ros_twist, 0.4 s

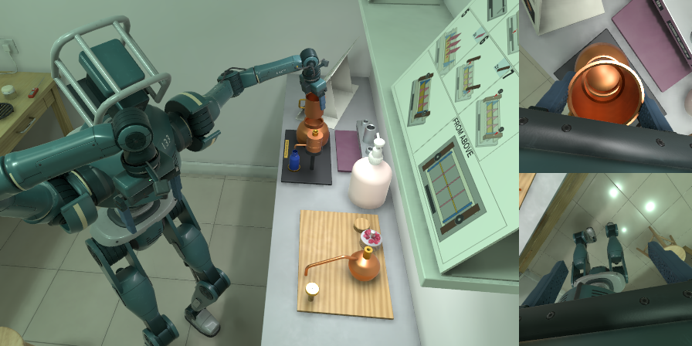R 329 -128 488, 0 0 -100, 0 -100 0, 110. L 120 785 216, 7 24 -97, 96 -27 0, 78. Base. Camera 871 -408 1117, -49 55 -68, 75 66 -1

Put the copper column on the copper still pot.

right_twist: {linear: {x: 0.000, y: 0.000, z: 0.000}, angular: {x: 0.00, y: 0.00, z: 0.00}}
right_gripper: {position: 0.110}
left_twist: {linear: {x: -0.002, y: 0.000, z: -0.033}, angular: {x: 0.00, y: 0.00, z: -0.03}}
left_gripper: {position: 0.068}
cmd_vel: {linear: {x: 0.000, y: 0.000}, angular: {z: 0.000}}
